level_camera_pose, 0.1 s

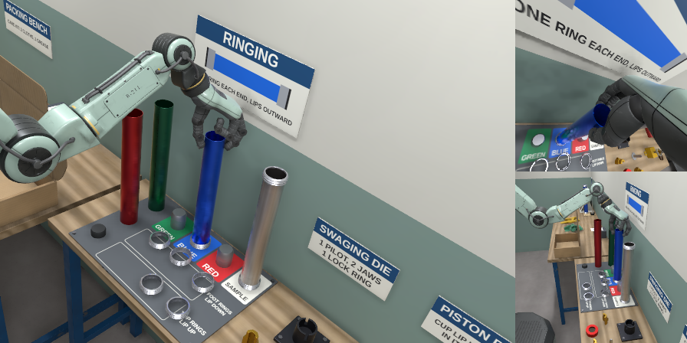R 0 579 981, 1 100 0, 94 0 33, 47, tips 20 22 149, 31 88 150, 9 87 150, -13 51 67. Camera 918, 10 55 83, 98 -18 0
R500645495501600500594500533047t500500500i500500500m500500500r500500500

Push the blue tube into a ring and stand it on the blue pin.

R500645495501600500594500533052t500496500i500505500m500505500r500499501
